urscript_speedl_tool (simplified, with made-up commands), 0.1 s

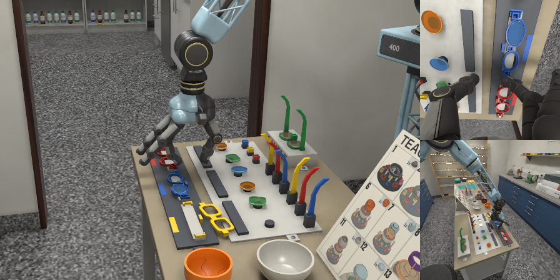R -33 577 1181, -1 100 0, -97 -1 -25, 45, tips 0 -35 176, 30 124 157, 0 33 178, -30 125 157. Base. Camera 630, 1 41 91, 100 -3 0

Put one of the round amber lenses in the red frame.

speedl(in_tool([-0.183, -0.157, 0.002, 0.00, 0.00, 0.00]), a=5)
rq_move(178)
set_thumb([0.000, 0.000, 0.000])
set_index([0.000, 0.000, 0.000])
set_middle([0.000, 0.000, 0.000])
set_ring([0.000, 0.000, 0.000])
set_base([0.000, 0.000, 0.00])
